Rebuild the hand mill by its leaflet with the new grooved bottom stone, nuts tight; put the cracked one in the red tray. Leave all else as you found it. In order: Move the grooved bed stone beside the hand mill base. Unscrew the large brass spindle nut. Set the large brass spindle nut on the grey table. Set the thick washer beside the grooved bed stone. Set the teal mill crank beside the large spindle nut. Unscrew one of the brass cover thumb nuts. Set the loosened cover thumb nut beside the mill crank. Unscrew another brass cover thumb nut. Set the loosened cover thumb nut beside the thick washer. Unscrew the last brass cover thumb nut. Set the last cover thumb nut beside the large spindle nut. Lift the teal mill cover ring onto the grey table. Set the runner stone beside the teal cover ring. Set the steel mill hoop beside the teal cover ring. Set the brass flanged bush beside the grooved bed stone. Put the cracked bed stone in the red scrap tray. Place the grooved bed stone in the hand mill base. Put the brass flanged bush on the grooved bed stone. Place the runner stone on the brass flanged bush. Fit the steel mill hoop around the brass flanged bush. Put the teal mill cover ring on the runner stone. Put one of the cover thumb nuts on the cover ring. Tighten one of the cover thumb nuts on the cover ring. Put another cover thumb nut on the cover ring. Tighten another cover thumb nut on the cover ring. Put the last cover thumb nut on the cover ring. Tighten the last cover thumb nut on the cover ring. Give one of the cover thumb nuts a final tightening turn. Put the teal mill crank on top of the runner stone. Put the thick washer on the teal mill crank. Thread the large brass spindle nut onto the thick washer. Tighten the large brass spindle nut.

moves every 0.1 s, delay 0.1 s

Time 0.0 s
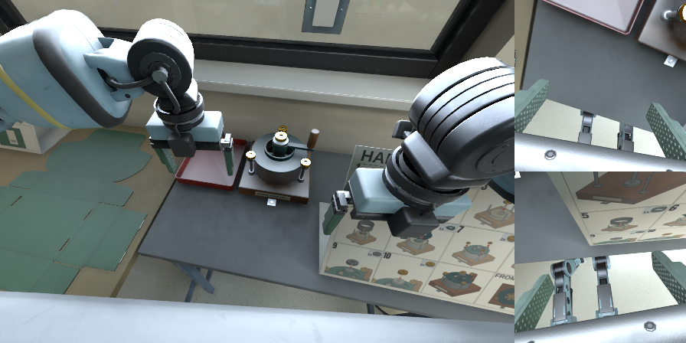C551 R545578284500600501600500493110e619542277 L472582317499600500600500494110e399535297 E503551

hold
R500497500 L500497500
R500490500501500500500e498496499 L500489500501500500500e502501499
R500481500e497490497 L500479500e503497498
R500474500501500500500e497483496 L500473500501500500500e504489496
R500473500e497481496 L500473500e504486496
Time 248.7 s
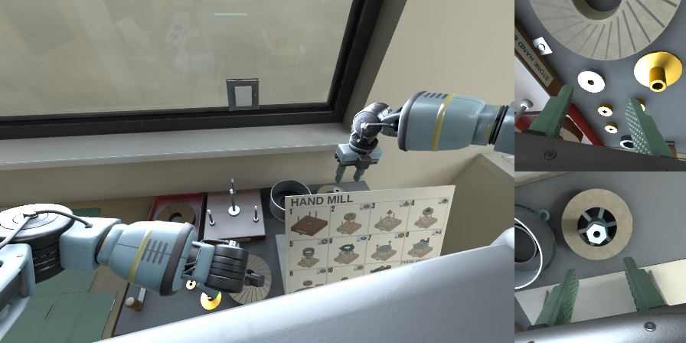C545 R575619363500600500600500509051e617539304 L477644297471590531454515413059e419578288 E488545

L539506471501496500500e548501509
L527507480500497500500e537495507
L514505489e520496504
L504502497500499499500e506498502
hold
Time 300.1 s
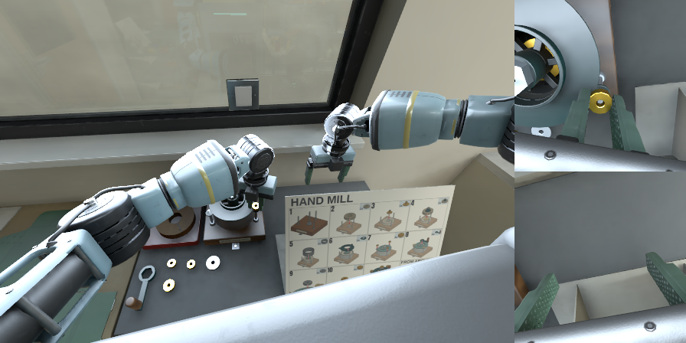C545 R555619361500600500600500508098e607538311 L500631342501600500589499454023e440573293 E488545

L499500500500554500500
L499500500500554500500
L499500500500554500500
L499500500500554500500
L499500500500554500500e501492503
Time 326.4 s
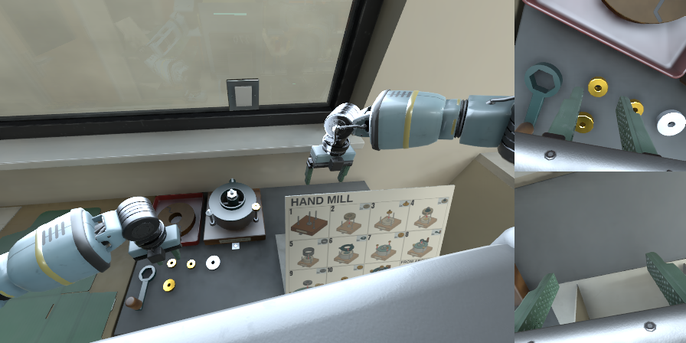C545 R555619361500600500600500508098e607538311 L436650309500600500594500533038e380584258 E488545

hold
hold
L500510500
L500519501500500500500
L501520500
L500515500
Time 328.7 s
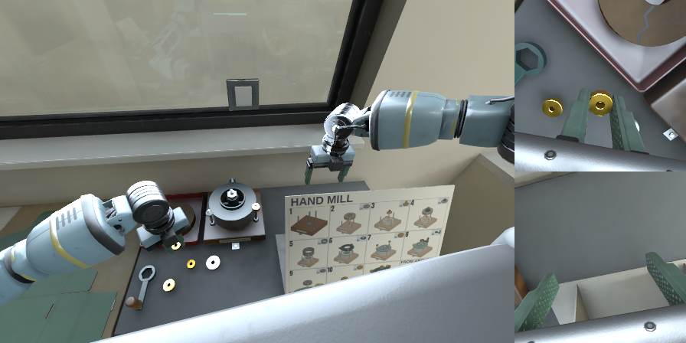C545 R555619361500600500600500508098e607538311 L445638319500600500572500570023e390584269 E488545

L530463533500458500500
L531466534501456500500
L530474532500458500500
L523487524500468500500
L515499516501479500500
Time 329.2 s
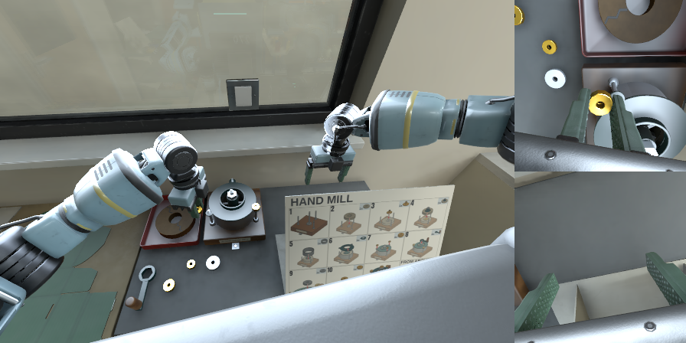C545 R555619361500600500600500508098e607538311 L461621336501600499502501600023e409581284 E488545

L506504508501489500500
hold
hold
hold
hold
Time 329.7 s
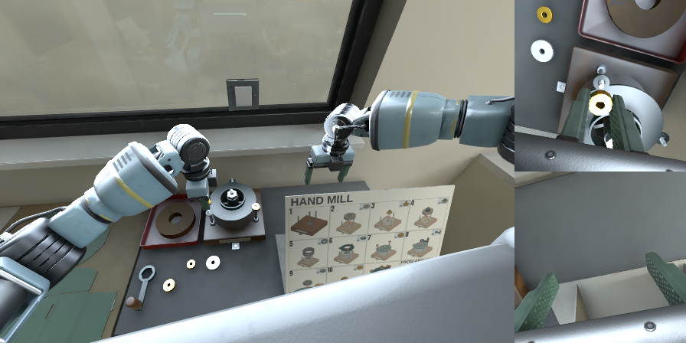C545 R555619361500600500600500508098e607538311 L464622339500600500488500599023e412581284 E488545

L500502500
L500504501
L500505501
L500505501
L500506500
L500506500
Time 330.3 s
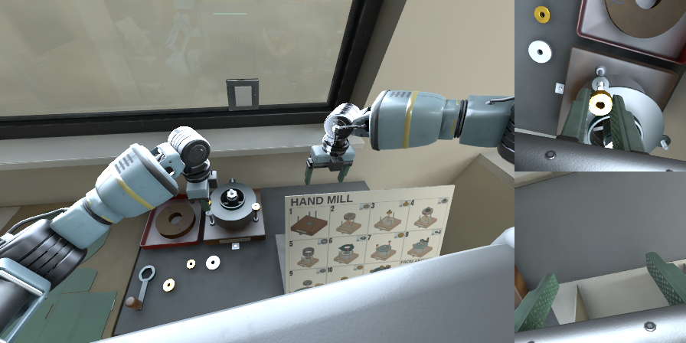C545 R555619361500600500600500508098e607538311 L464624339500600500488500599023e412582284 E488545

L500506500
L500505500
L500505500
L500506500
L500506500
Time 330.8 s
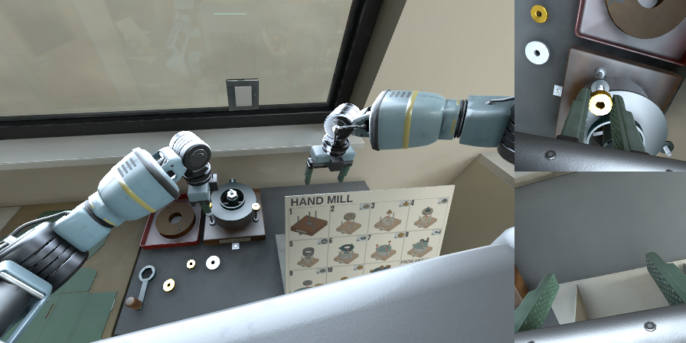C545 R555619361500600500600500508098e607538311 L464627339500600500488500599023e412584284 E488545

L500505500
L500505500
L500506500e499499501
L500506500
L500500500
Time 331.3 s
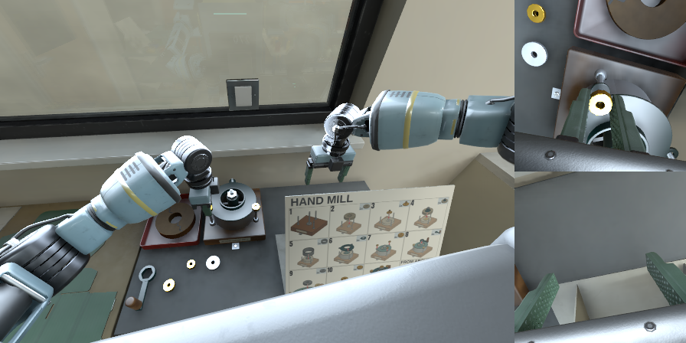C545 R555619361500600500600500508098e607538311 L464630339500600500489500599023e412584283 E488545

hold
hold
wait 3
L500500500
L499501500
hold
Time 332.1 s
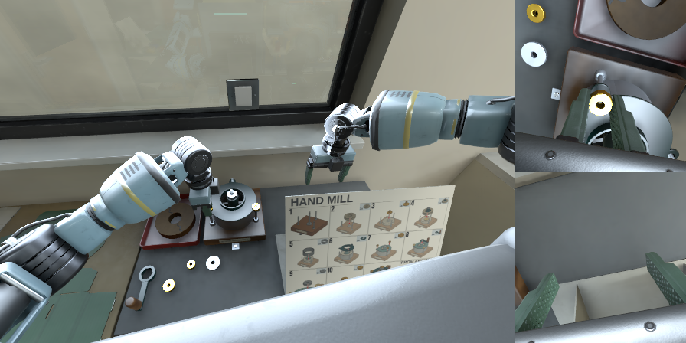C545 R555619361500600500600500508098e607538311 L464630339500600500489500599023e412584283 E488545

L500501501
hold
L500500501
L499499500
L498499500
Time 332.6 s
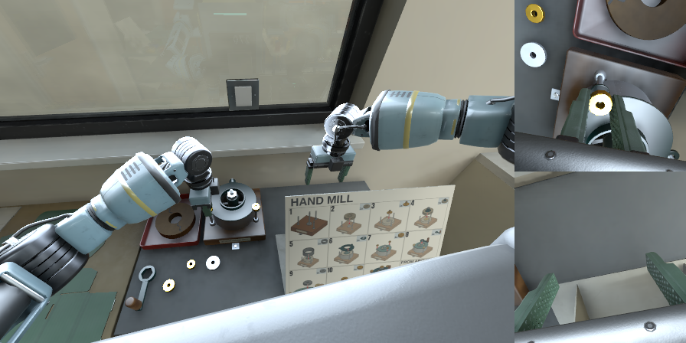C545 R555619361500600500600500508098e607538311 L463630339500600500489500599023e412584283 E488545

L499500499
hold
L500500499
L501500499
L501500500
L501500501
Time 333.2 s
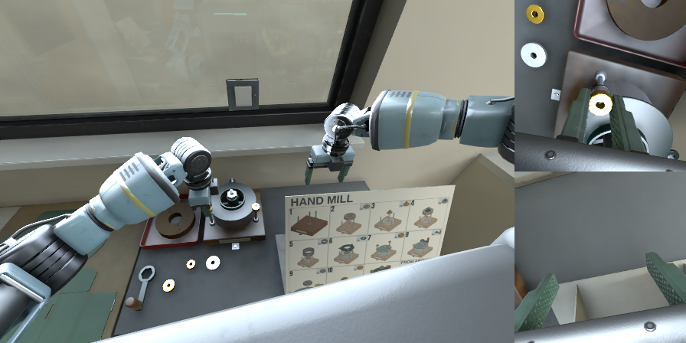C545 R555619361500600500600500508098e607538311 L464630339500600500488500599023e412584283 E488545

hold
L499500500
hold
hold
hold
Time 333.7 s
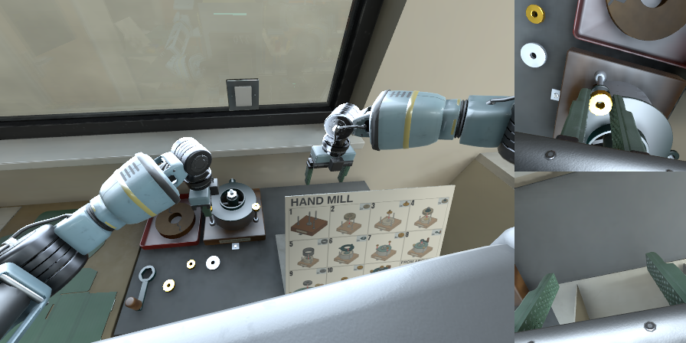C545 R555619361500600500600500508098e607538311 L463630339500600500488500599023e412584283 E488545

L500501500
L500503500
L500504500
L500505500
L500504500
L500500500
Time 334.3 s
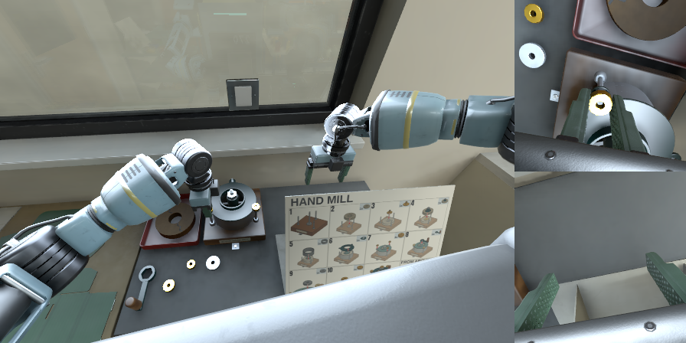C545 R555619361500600500600500508098e607538311 L463632339500600500489500599023e412585283 E488545

hold
hold
hold
hold
hold
L499500500500523501500
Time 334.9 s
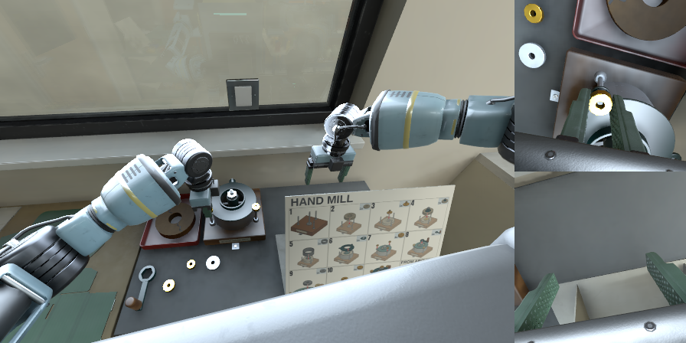C545 R555619361500600500600500508098e607538311 L464632339500600500489500599023e412585283 E488545

L500500501500547501500
L500500501500555500500
L500500501500556500500e495487504
L500500501500556500500
L500500501500556500500
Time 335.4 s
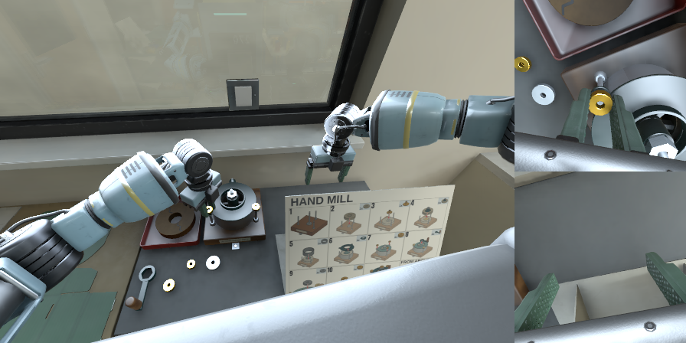C545 R555619361500600500600500508098e607538311 L464632339500600500567500574023e410579285 E488545

L500500501500555500500
L500500501500556500500e496489504
L500500501500556500500
L500500501500557500500
L501500501500557500500
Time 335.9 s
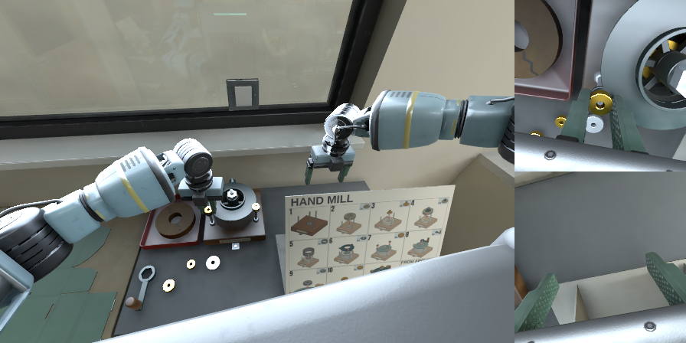C545 R555619361500600500600500508098e607538311 L464632339500600499598500480023e409574286 E488545

L501500501500556500500e499490503
L501500501500556500500
L501500501500556500500
L501500501500556500500
L501500501500556500500e499491502
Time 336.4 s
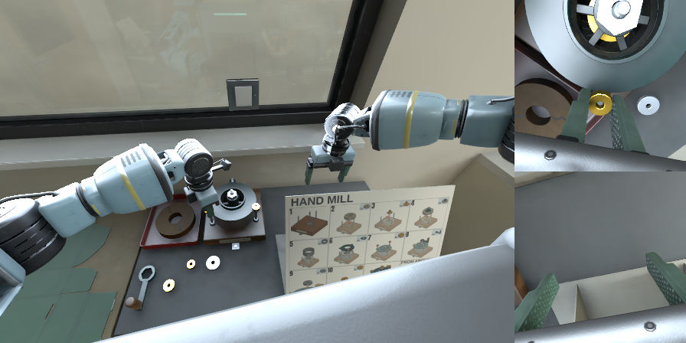C545 R555619361500600500600500508098e607538311 L464632339499600500532500405023e408570288 E488545

L501500500500556500500
L501500500500556500500
L501500500500556500500
L500500500500556500500e499492502
L500500500500556500500
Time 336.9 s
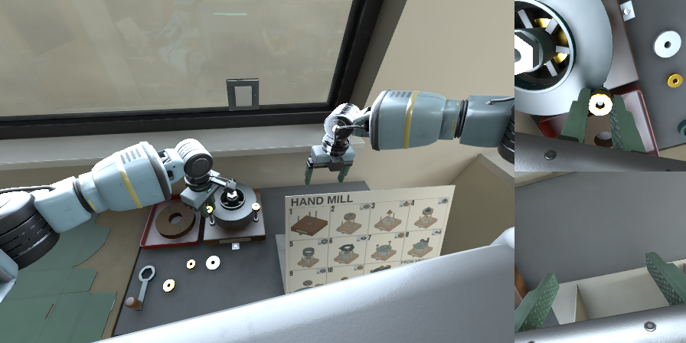C545 R555619361500600500600500508098e607538311 L464632339500600500435500424023e407567288 E488545

L500500500500556500500
L500500500500556500500
L500500500500556500500
L500500500500556500500e500492502
L500500500500553500500
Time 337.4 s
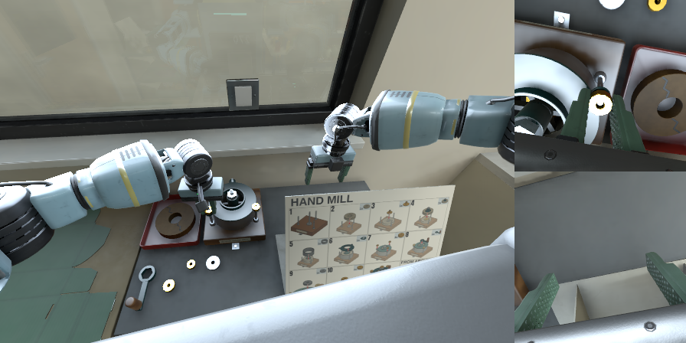C545 R555619361500600500600500508098e607538311 L464632339500600500402500519023e407564289 E488545

L500500500500533501500
hold
hold
L499500500500500500500
hold
hold
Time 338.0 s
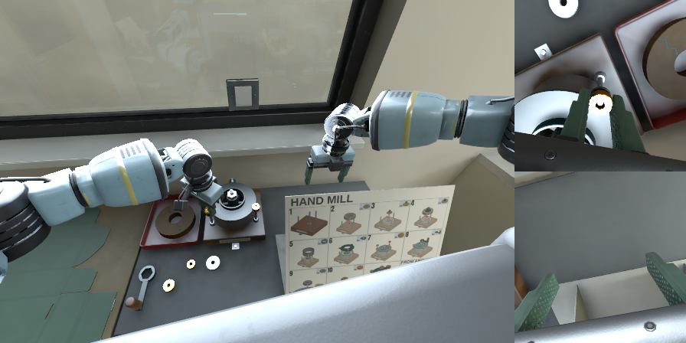C545 R555619361500600500600500508098e607538311 L463632339500600500416500555023e407563289 E488545

L500500500500500500511
hold
hold
L500500500
L500500500500496500500
L500500500500477500500
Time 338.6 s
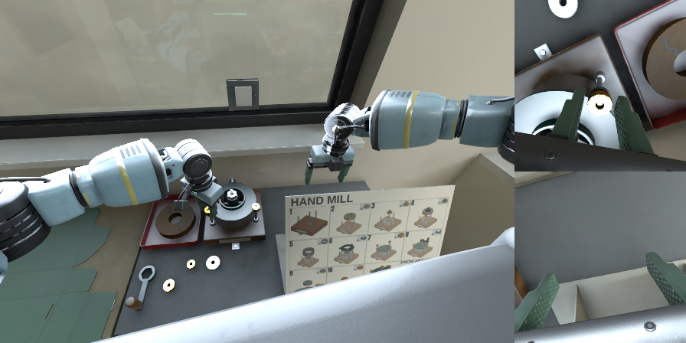C545 R555619361500600500600500508098e607538311 L463632339500600500416500555034e407563289 E488545

L500500500500456500500
L500500500500446500500
L500500500500443500500e501503500
L501501500500442500500
L501500500500443500500
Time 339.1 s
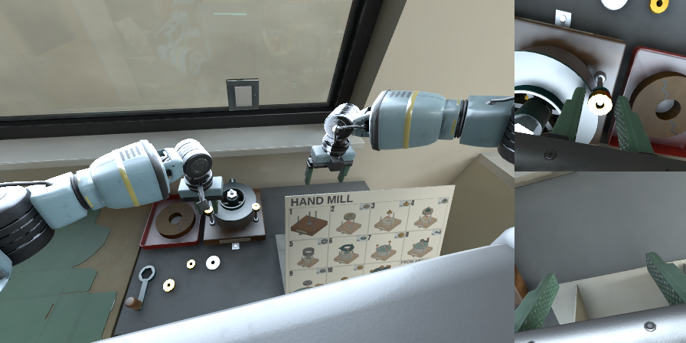C545 R555619361500600500600500508098e607538311 L464632339500600500404500472034e407565289 E488545

L501500500500444500500
L500500500500444500500e501504499
L501500500500443500500
L500500501500443500500
L500501500500443500500
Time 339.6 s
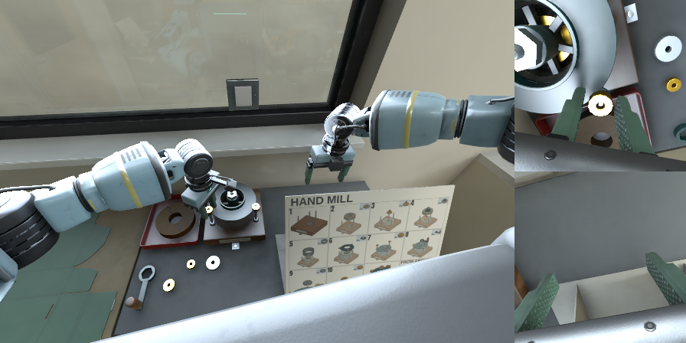C545 R555619361500600500600500508098e607538311 L464632339500600500477500403034e408569288 E488545

L500500500500443500500
L501499500500443500500e501505499
L500500500500443500500
L500500501500444500500
L500500500500444500500
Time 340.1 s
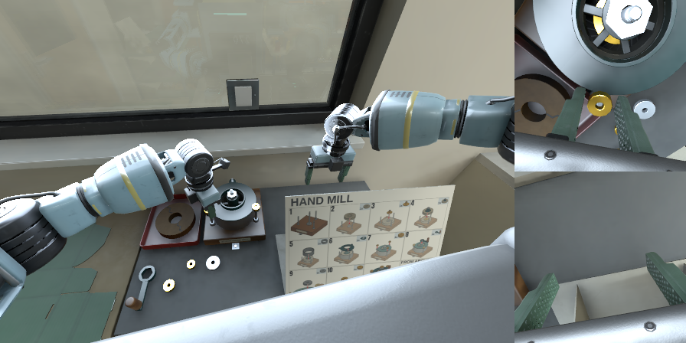C545 R555619361500600500600500508098e607538311 L464632339500600500574500432034e409573287 E488545

L500501500500443500500e501507498
L500501500500443500500
L499500500500443500500
L499500500500443500500
L500500500500442500500
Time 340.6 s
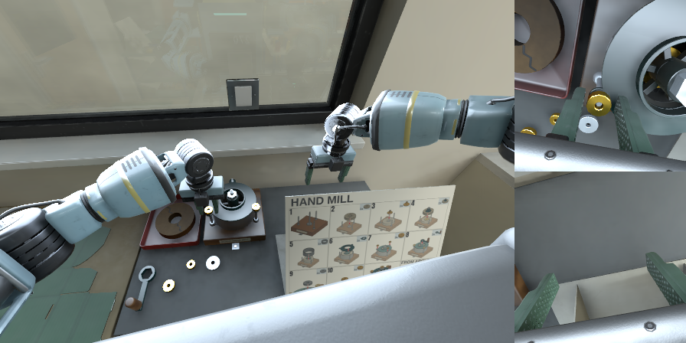C545 R555619361500600500600500508098e607538311 L464632339500600500595500530034e410578285 E488545

L500501499500443500500e502508497
L500500499500443500500
L500500500500444500500
L500500500500443500500
L500500500500447500500
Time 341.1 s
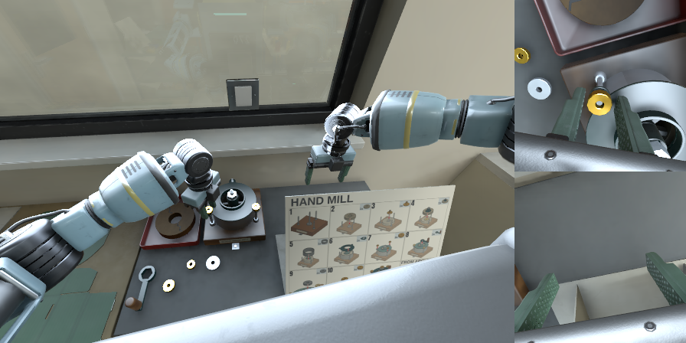C545 R555619361500600500600500508098e607538311 L464632339500600499520500598034e412584283 E488545

L500500499500467501500
hold
L500500500500498500500
hold
hold
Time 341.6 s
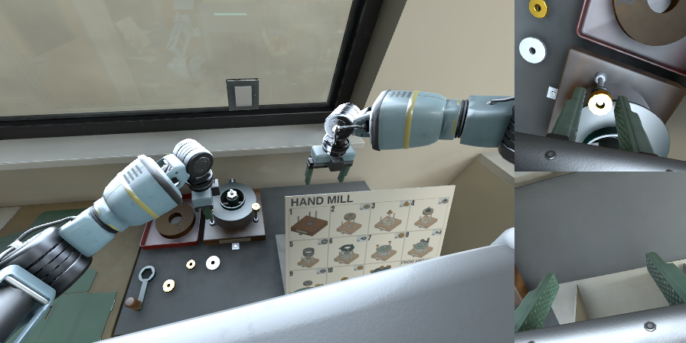C545 R555619361500600500600500508098e607538311 L464632339500600500480500598034e413586283 E488545

L500500500500501500480
hold
hold
hold
L500500500500504500500e498496501
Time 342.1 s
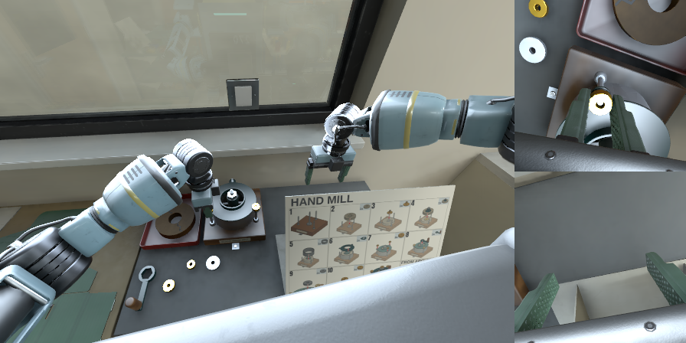C545 R555619361500600500600500508098e607538311 L464632339500600500480500598023e413586283 E488545

L500500500500523500500e496492502
L500500500500544500500
L500500500501555500500
L500500501501557500500
L500500501500557500500e495487505
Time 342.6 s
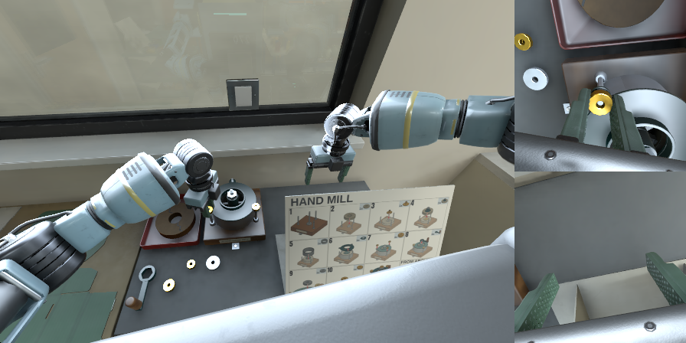C545 R555619361500600500600500508098e607538311 L464632339500600500544500590023e411581284 E488545

L500500501500557500500
L500500501501557500500
L500500501501557500500
L500500501500557500500e497489503
L500500501500557500500
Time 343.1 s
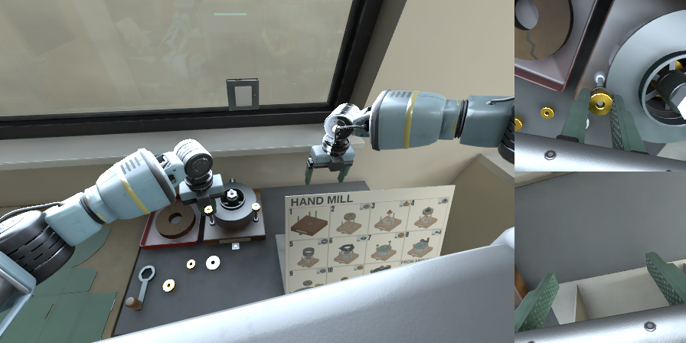C545 R555619361500600500600500508098e607538311 L464632339500600500600500506023e409575286 E488545

L500500501501557500500
L500500501501557500500
L501500501500557500500e498490503
L501500501500557500500
L501500501501557500500
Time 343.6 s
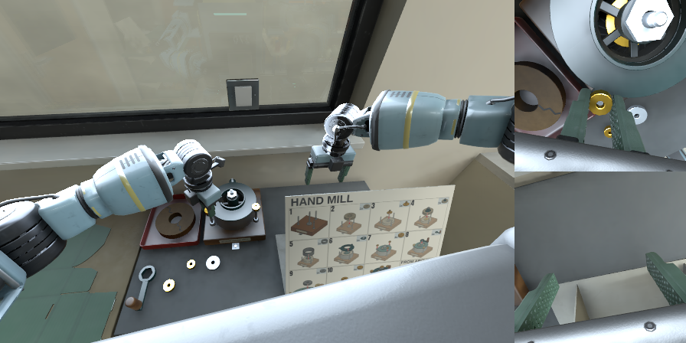C545 R555619361500600500600500509098e607538311 L464632339500600500554500416023e408571287 E488545

L500500501501557500500
L500500500501557500500e499491502
L501500500501557500500
L501500500501556500500
L501500500501557500500
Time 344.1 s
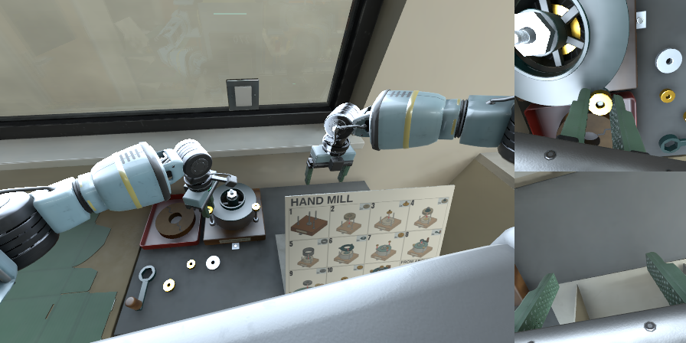C545 R555619361500600500600500508098e607538311 L463632339500600500453500412023e407567288 E488545

L500500500501557500500
L500500500500558500500e499492502
L500500500500557500500
L500500500500557500500
L500500500500557500500
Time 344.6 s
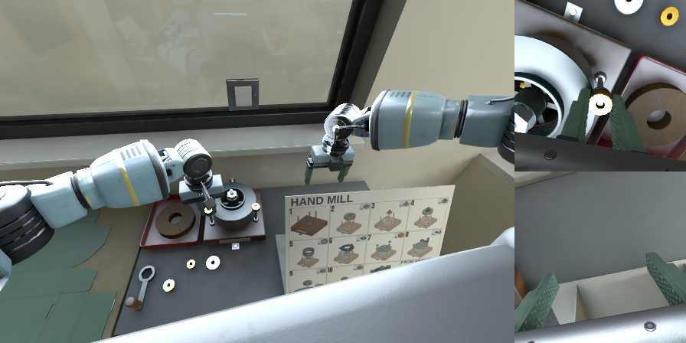C545 R555619361500600500600500508098e607538311 L464632339500600500400500497023e407564289 E488545

L500500500500553500500e500494502
L500500500500534500500
hold
hold
hold
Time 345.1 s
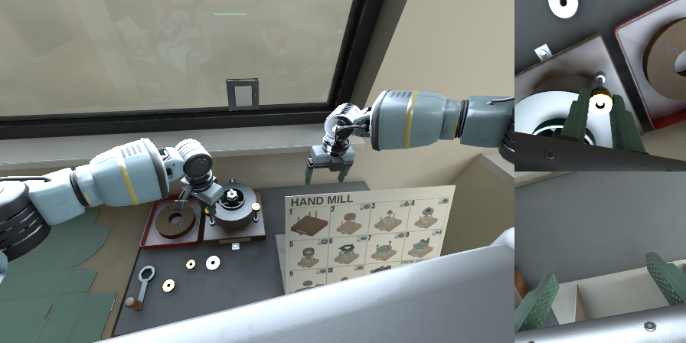C545 R555619361500600500600500508098e607538311 L464632339500600500417500555023e407562289 E488545

L500500500500500500511
hold
hold
hold
L500500500500496500500
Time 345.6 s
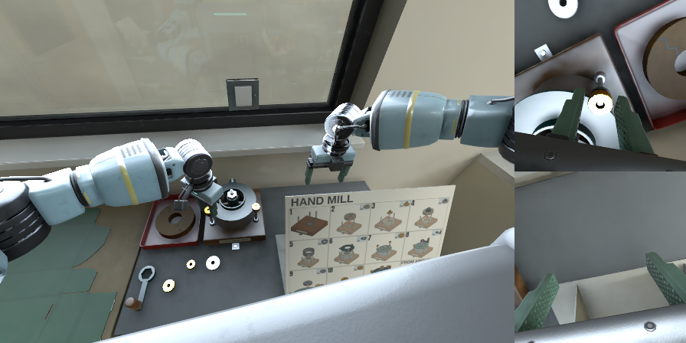C545 R555619361500600500600500508098e607538311 L464632339500600500417500555034e407563289 E488545

L500500500500477500500
L500500500500455500500
L500500500500445500500
L500500500500443500500e500503499
L499501500500443500500
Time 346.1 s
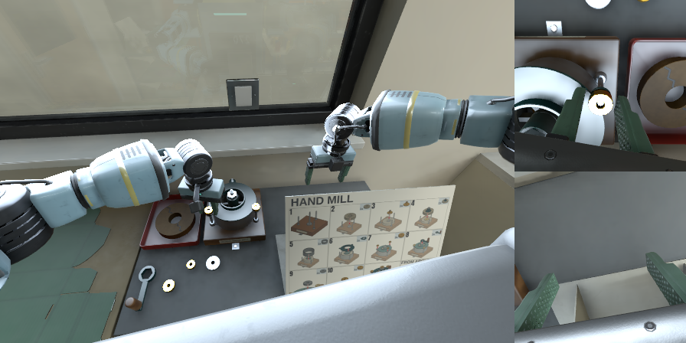C545 R555619361500600500600500508098e607538311 L464632339500600500400500493034e407565289 E488545

L500500500500443500500
L500501500500443500500
L500500500500443500500e501504499
L500500499500444500500
L500499500500444500500
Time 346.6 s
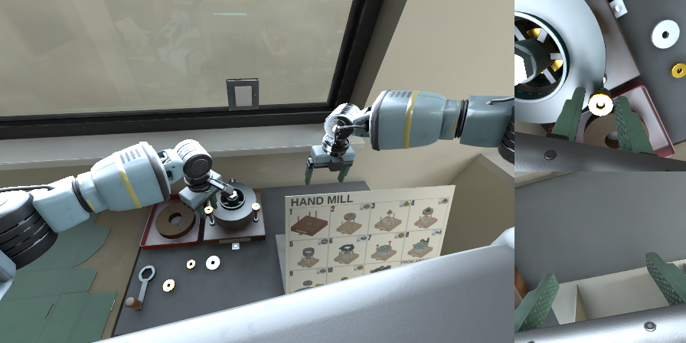C545 R555619361500600500600500508098e607538311 L464632339500600500457500410034e407568288 E488545

L500501500500443500500
L500501500500443500500
L500500500500443500500e501505499
L501500500500443500500
L500500500500443500500
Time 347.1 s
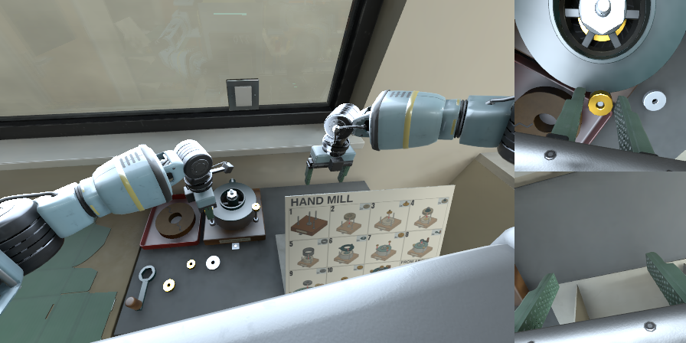C545 R555619361500600500600500508098e607538311 L464632339500600501557501418034e408572287 E488545

L500500500500443500500
L500500500500444499500e501507498
L500500500500443499500
L500500500500443500500
L501500499500443500500
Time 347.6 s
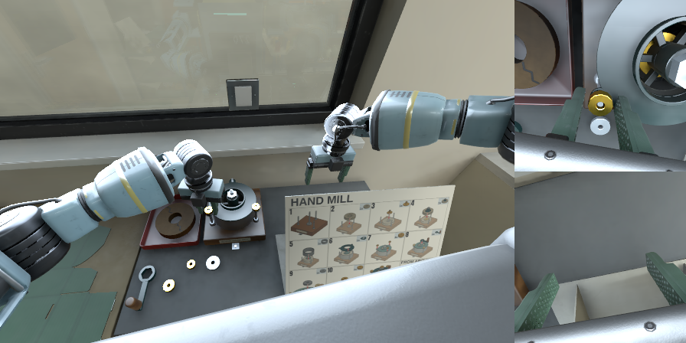C545 R555619361500600500600500508098e607538311 L463632339500600500600500510034e409577286 E488545

L501500500500444500500e503508497
L500500500500443500500
L500500500500443500500
L500501500500444500500
L500500500500443500500e504510497
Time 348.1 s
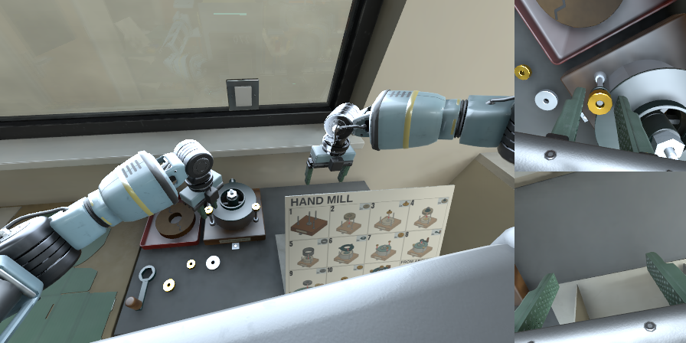C545 R555619361500600500600500508098e607538311 L464632339500600500541500591034e411582284 E488545

L500500500500446500500
L500500500500467500500
L500500500500488500500
hold
hold
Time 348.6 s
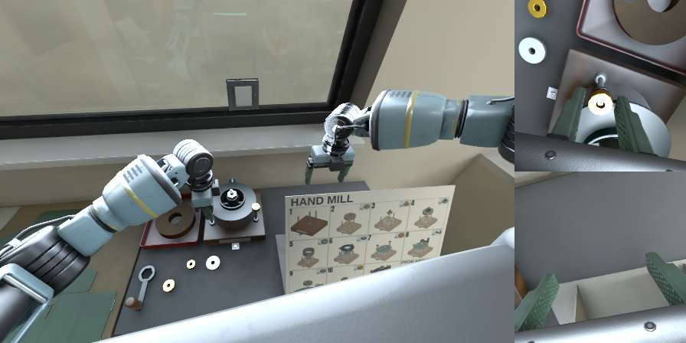C545 R555619361500600500600500508098e607538311 L464632339500600500480500598034e413585283 E488545

L500501500500500500480
hold
L500500500
hold
L500500500500504500500
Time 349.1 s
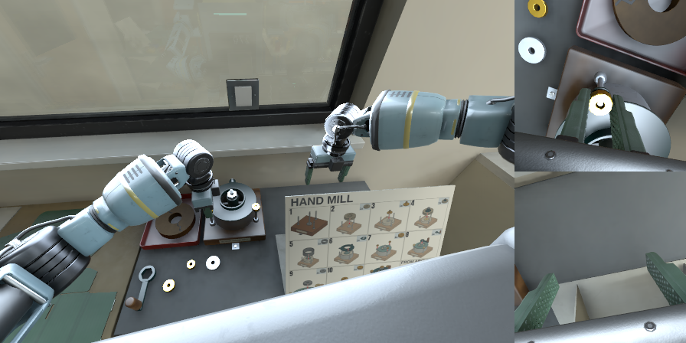C545 R555619361500600500600500508098e607538311 L464632339500600500480500598023e413585283 E488545

L500500500500523500500
L500500500501545500500
L500500500501555500500e493487504
L500500500500557500500
L500500500500556500500
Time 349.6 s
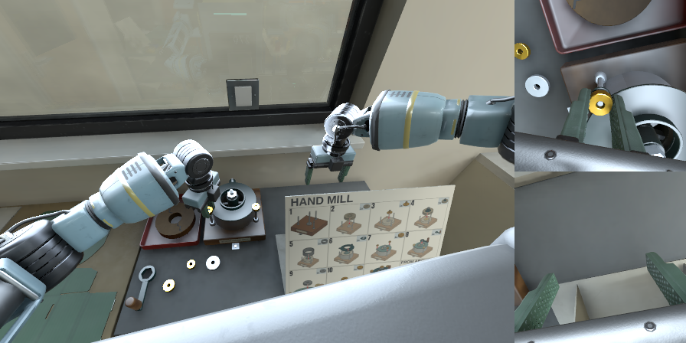C545 R555619361500600500600500508098e607538311 L464632339500600500553500585023e410580284 E488545

L500500500500557500500
L500500500500557500500
L500500501500557500500e496488504
L500500501500557500500
L500500501501557500500
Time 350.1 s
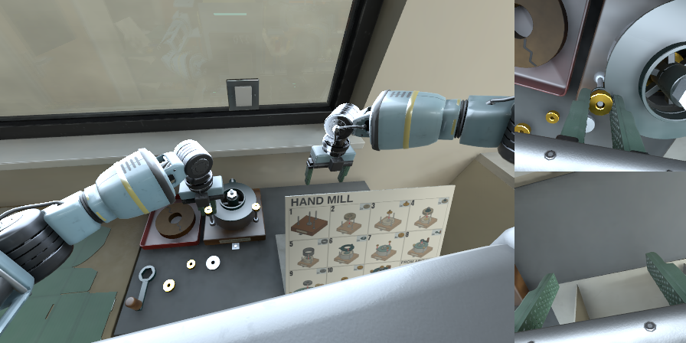C545 R555619361500600500600500508098e607538311 L464632339500600500600500496023e409575286 E488545

L500500501501557500500
L500500501500557500500e498490503
L500500501500557500500
L500500501501556500500
L500500501501557500500
